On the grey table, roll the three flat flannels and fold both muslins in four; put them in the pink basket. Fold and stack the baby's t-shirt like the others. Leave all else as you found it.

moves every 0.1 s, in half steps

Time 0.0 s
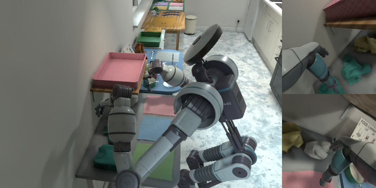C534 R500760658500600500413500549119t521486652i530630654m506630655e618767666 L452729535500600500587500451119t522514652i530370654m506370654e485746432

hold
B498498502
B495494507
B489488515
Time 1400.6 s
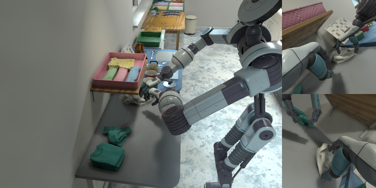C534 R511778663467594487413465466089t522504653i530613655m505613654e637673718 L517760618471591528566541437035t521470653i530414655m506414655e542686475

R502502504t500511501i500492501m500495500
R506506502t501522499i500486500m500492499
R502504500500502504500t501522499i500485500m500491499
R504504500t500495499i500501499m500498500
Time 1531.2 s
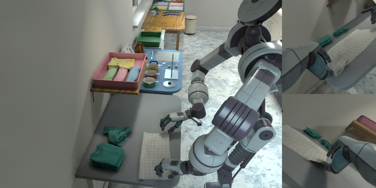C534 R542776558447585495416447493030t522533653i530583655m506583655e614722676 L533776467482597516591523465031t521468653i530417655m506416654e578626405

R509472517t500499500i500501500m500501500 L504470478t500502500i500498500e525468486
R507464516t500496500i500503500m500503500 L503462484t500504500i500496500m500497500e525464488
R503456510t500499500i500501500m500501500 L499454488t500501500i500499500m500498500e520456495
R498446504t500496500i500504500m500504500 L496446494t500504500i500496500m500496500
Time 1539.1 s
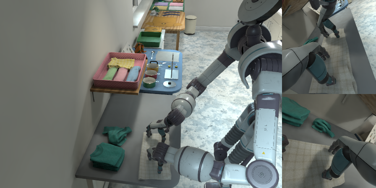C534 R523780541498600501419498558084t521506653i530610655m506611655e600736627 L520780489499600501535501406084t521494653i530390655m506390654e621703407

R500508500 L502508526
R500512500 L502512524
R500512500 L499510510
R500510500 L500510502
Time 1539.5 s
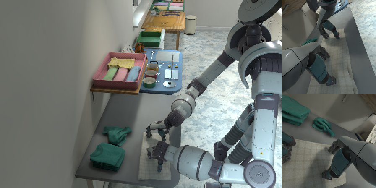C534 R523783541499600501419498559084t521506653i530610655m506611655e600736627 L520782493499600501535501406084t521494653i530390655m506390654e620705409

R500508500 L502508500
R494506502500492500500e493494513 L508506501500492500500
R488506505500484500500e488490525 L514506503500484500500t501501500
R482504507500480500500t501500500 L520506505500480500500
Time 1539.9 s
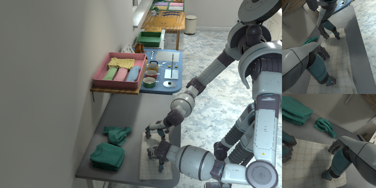C534 R522783541499600500415499553086t521504653i530610655m505610655e599735629 L522782493499600501541501409085t520495653i530390655m506389654e621705408

R482504507502478502500 L520506505502480500500
R480504507502478502500 L521504507502480500500t502500500
R480504505500478500500 L521506507500478500500m500500501
R480504505500480500500t500504500 L519506507500478500500t503499500
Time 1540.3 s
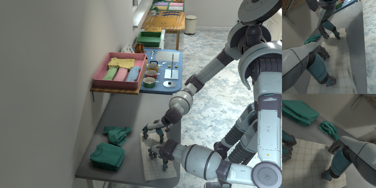C534 R518783542499600501408499539086t522503653i530610655m505610655e597733634 L526782495499600501554501416086t521495653i530390655m506389654e627705407

R480504505500480502500 L519506509500478500500
R482504503500478502500m500501500 L521506509500478500500
R482504503500478502500t499503501e488482527 L521506509500478500500
R482504501500478502500t499504501 L521506509500480500500
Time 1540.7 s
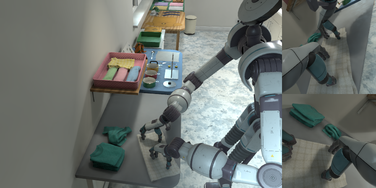C534 R515783542499600501403499526086t522504653i530610655m505611655e595730638 L529782496499600501566502425085t521495653i530390655m506388655e633707407

R480504501500478502500 L519506509500480498500m500501500
R482504501500478500500 L519506511500478498500
R482504501500480502500i500499500m500499500 L519506511500478500500t501500501m501502500
R482504499500480502500t500508500i500496500m500497500 L519506511500478500500
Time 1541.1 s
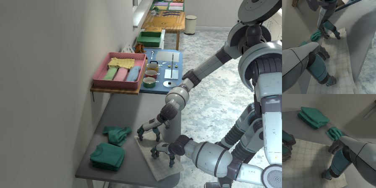C534 R512783542499600501401499511085t521505654i530610655m505611655e593727642 L533782499499600501576502435085t521495653i530390655m506389655e640712410

R484504497500478502500t500512500i499493500m500496499 L517506513500478500500
R484504497498478502500m500496500 L517506513500478500500
R484504497498478502500i500496500m500496500e487482519 L517506513500480500500t501498500i500502500
R482504497500480502500t500504500m500496500e485480517 L517506513500480500500t501494500i500504500m499502500
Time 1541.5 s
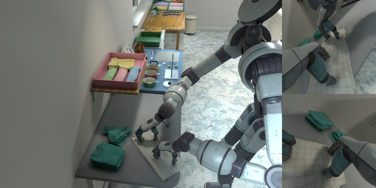C534 R509783541499600500400499496070t522513654i530603655m506605654e590724645 L536782501499600501585501447084t521495654i530391655m506390655e647718416

R482504497500480502500m500497500 L515508515500478500500t501489500i500507500m499504499
R484504495500478502500m500497500 L517508515500478500500i500506500
R486504495500478502500t500501500 L517508515500478502500t502494500m500504500
R485504493498478502500 L515508515500478502500i500503500m500504501
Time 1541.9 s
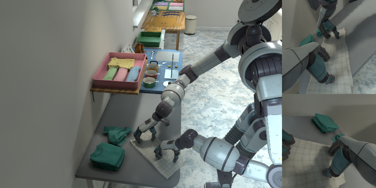C534 R506783540499600500402499482069t522513654i530602655m506602654e587720647 L539782504499600501592501460070t519486653i530397655m505395654e654725423

R485504493498478502500 L515508517500478502500m500504500
R485504493500478502500t500501500 L513508517500478502500i500502500m500504500
R487506491500480500500 L513508517500478500500
R487504491498480500500 L513508517500478500500i500501500m500502500
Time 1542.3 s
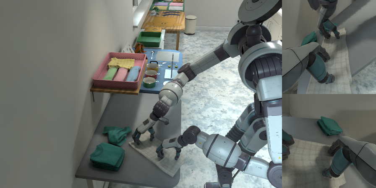C534 R504783538499600500405499467070t522512653i530602655m506602654e584717648 L541782507499600500597501474066t519485653i530399655m505398654e661733433

R487504491498478502500e484480507 L513508517500478502500i500501500m500502500
R487504491500478502500e482478505 L511508519500478502500
R485504491500480502500e480480503 L509508521500478502500
R483504489498480500500 L504508522500478502500i500501500
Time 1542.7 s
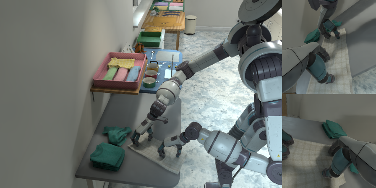C534 R501783535499600500411499454070t522511653i530602655m506602654e581713649 L543782511499600500599501489065t518485653i530400655m505400654e666739444

R481504489498478500500 L501508520500478502500
R479504489498478502500 L499508520500478502500
R481504489498478502500 L500508522498478502500m500501500
R483504489498478500500 L500508522498478500500
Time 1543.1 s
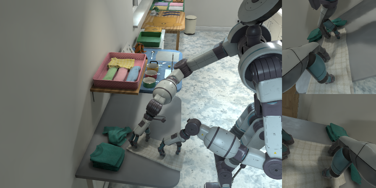C534 R498783533499600500419499441070t522511653i530602655m506602654e576709648 L543782515499600500600501504065t518486653i530400655m506400654e669744457

R485504489498478500500t499502500 L500508522500478500500
R483504489500480502500 L500508522500478502500
R485504487500480502500 L500508522498478502500
R487504487498480500500 L498508522498478502500
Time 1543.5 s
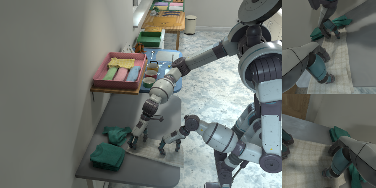C534 R496783530499600500429499430070t522511653i530602655m506602654e572704646 L543782519499600500598501518065t519486653i530401655m506400654e670749469

R487504489498480500500 L495508520500480502500e496510536
R491504493498486500500 L497508514500486502500e493504513
Le498500500
hold
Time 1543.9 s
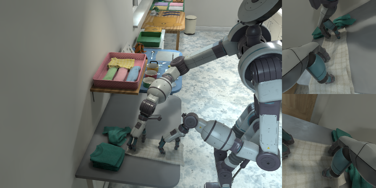C534 R494783529499600499434499425070t521511653i530602655m506602654e569701644 L542782521499600500597501526065t518486653i530401655m506400654e669750474

hold
hold
R502504500 L504508500t503499500
R506504500 L508508499
R510504499 L510508497
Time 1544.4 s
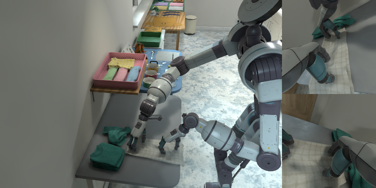C534 R495783529499600499434499425069t520512653i530602655m506602654e569701645 L543782521499600500597501526063t519484653i530401655m506400654e669750474

R510502499t501501500 L510508497m500501500
R506498500m500501500 L508502499
R502492500i500501500 L506496500i500499500m500499500
R500482500t501499500m500502500 L502488500i500498500m500498500
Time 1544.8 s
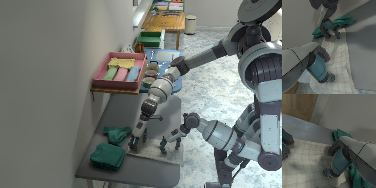C534 R496782529499600499434499424069t521513653i530602655m506602654e570702646 L544782521499600500597501526063t521484653i530400655m506401654e671750474

R500478500e494484506 L500482498t500501500
R500486500 L500486500
R500496500
hold
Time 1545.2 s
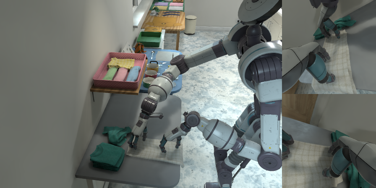C534 R496779529499600499434498425070t521512653i530603655m506604654e569700647 L544779521498600500596502526065t521485653i530399655m505399654e671750474

hold
hold
hold
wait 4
R511488507496504502500 L504490494498506504500t500502500i500499500m500499500
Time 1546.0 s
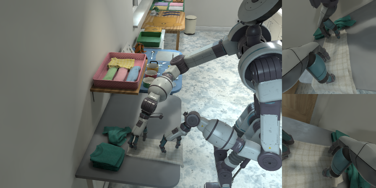C534 R496779529499600499434498425070t521512653i530603655m506604654e569700647 L544779521498600500596502526065t521485653i530399655m505399654e671750474

R521476513492508505500 L507478487497512510500t500503500i500498500m500498500
R529468518490512507500 L511472483497516514500
R531468516488512507500 L513474483497516516500
R533472516488512507500 L513476481497514516500
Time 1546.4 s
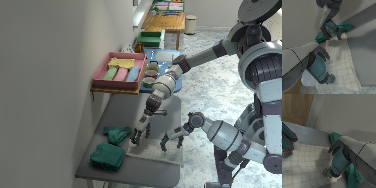C534 R501773532495600493429491430070t521512653i530603655m506604654e575703654 L545774518489599498598511517070t521487653i530397655m505397654e675746465

R535476516490510507500t500498500i500502500m500502500 L513480481499514514500t500501500i500499500m500498500
R541482513491512509500t500495500i500505500m500505500 L515484479501516514500t500505500i500495500m500495500
R547486513491512511500 L518490477501516516500
R557490510491512511500 L524492476503516516500
